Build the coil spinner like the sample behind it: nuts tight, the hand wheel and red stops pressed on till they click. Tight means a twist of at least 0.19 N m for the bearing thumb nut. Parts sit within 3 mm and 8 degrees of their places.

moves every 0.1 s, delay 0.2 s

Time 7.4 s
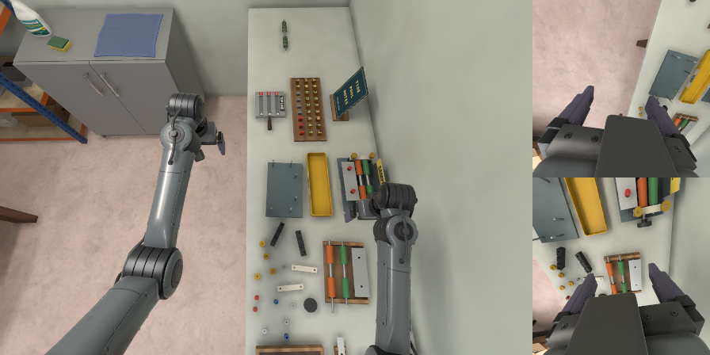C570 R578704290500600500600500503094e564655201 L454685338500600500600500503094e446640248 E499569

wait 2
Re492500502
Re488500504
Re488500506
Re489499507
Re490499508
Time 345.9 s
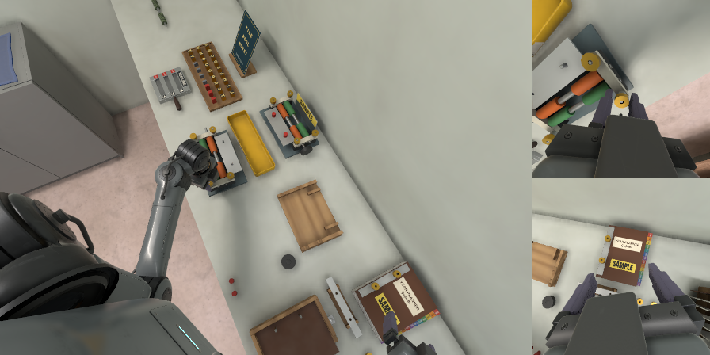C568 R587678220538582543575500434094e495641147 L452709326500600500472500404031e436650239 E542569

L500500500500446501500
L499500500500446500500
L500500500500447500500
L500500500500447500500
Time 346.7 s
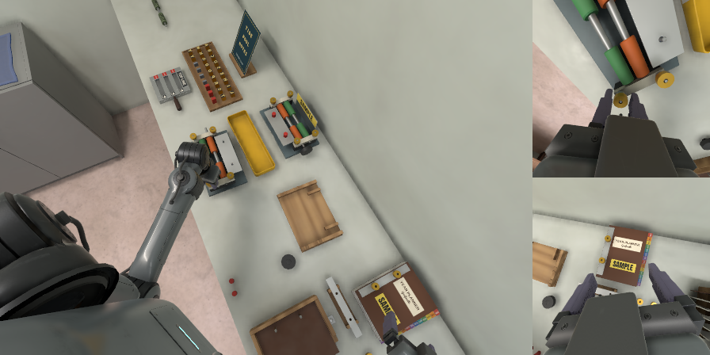C568 R587678220538582543575500434094e495641147 L452709326500600500598500480031e429650238 E542569

L500500500500447500500
L500500500500447500500e493501513
L500500500500446500500
L500500500500446500500
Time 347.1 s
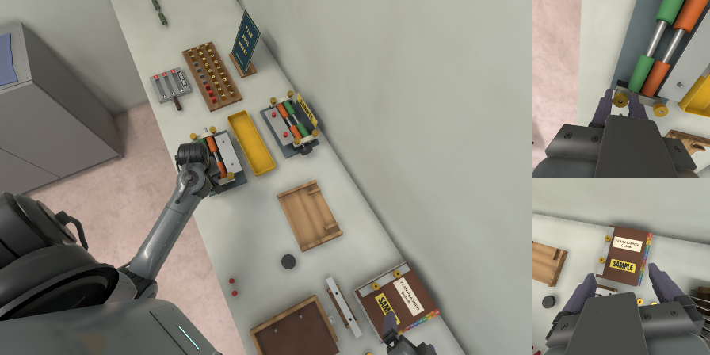C568 R587678220538582543575500434094e495641147 L452709325500600500581500558031e427650241 E542569

L500500500500446500500
L500500500499446500500
L500500500499450500500
L500499501500470500500
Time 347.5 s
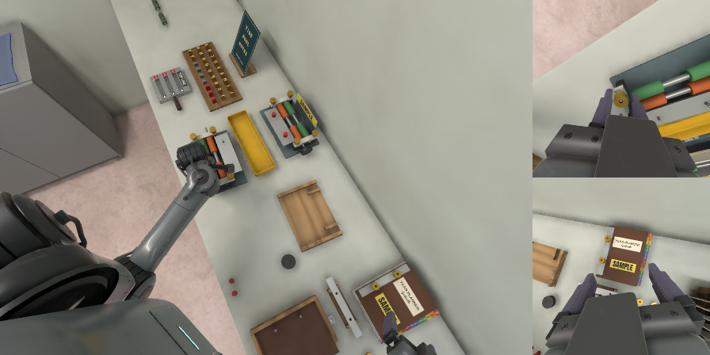C568 R587678220538582543575500434094e495641147 L452710325500600500512500599031e425651247 E542569

L500500500500490500500
hold
hold
L500500500500501500469
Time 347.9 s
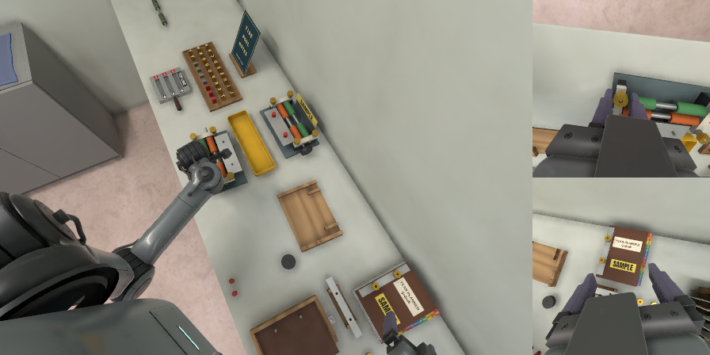C568 R587678220538582543575500434094e495641147 L452709326500600500464500593031e424651251 E542569

L500500500500503500500
L500500500500508500500
L500500500500515500500
L500500500500530500500
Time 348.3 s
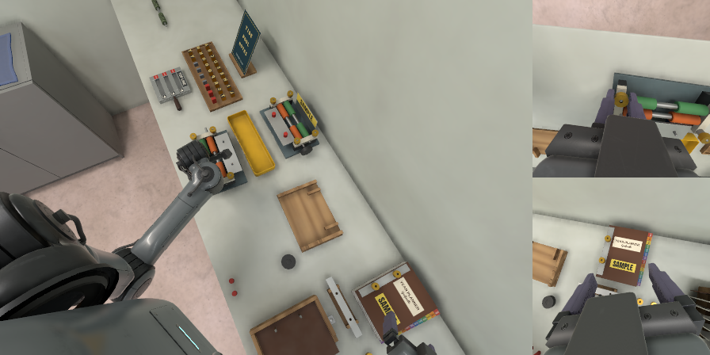C568 R587678220538582543575500434094e495641147 L452709326500600500468500595024e424651251 E542569

L500500500500546500500
L500500500500553500500
L500500500500554500500
L500500501500554500500
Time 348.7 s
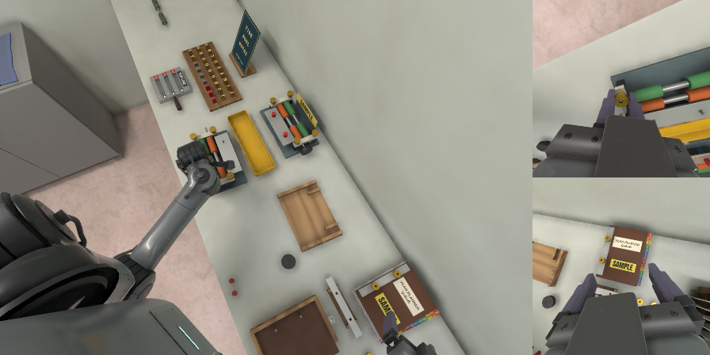C568 R587678220538582543575500434094e495641147 L452709325500600500521500598023e425651247 E542569

L500500501500554500500
L500500501500553500500
L500500501500554500500
L500500501500554500500
